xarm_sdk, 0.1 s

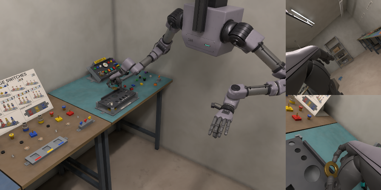R 338 -511 92, 6 7 -100, 54 -84 -3, 21, tips 16 22 109, 23 71 110, 5 45 63, -12 43 56, -28 40 51. L 378 374 228, 60 22 -77, -72 -26 -64, 96, tips 15 12 123, 26 -105 124, 5 -106 125, -16 -106 122, -40 -102 103. Base. Camera 1256 893 981, -56 -67 -49, -77 64 1
right.set_servo_cartesian([338.4, -511.1, 92.3, -178.5, -5.2, 32.3])
right.set_gripper_position(184)
right.move_thumb(16.1, 21.9, 109.4)
right.move_index(23.1, 70.6, 109.5)
right.move_middle(5.0, 44.7, 62.8)
right.move_ring(-11.8, 43.3, 56.1)
right.move_little(-27.7, 40.0, 50.7)
left.set_servo_cartesian([378.4, 373.6, 227.6, -140.0, 0.0, -70.2])
left.set_gripper_position(850)
left.move_thumb(15.0, 12.0, 123.1)
left.move_index(25.9, -105.5, 124.4)
left.move_middle(5.0, -106.2, 125.3)
left.move_ring(-16.1, -106.3, 121.7)
left.move_little(-39.7, -102.0, 103.2)
base.move(0.0, 0.0, 0.0)

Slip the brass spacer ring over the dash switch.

right.set_servo_cartesian([376.2, -473.0, 89.9, -179.4, -8.6, 32.4])
right.set_gripper_position(49)
right.move_thumb(19.2, 46.9, 98.2)
right.move_index(21.1, 47.7, 97.1)
right.move_ring(-11.7, 43.4, 56.1)
right.move_little(-27.4, 39.7, 50.9)
left.set_servo_cartesian([378.4, 373.4, 227.4, -140.0, -0.1, -70.2])
base.move(0.0, -0.1, 0.0)
